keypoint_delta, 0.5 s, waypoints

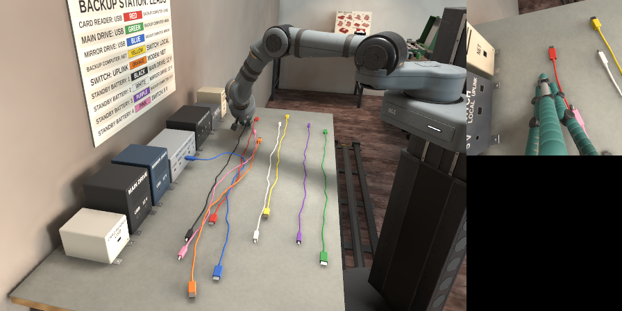R 62 532 1376, 14 67 73, 91 -37 17, 18. Base. Camera 552, 1 45 89, 100 -1 0

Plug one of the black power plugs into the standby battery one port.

R501483499514493503482506497 B500500500
